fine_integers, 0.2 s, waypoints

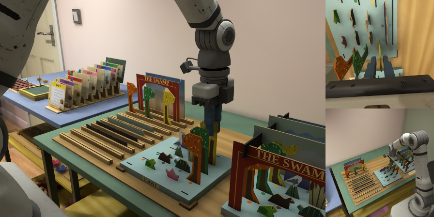R 554 -63 127, 1 -3 -100, 100 3 1, 16. Base. Camera 21 -421 411, 67 66 -34, 70 -71 -1
55398,-6265,12732,21695,22375,-167,1558,0,0,0

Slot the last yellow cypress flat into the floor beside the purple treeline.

55632,-5680,17383,21695,22373,-176,1558,1,0,0
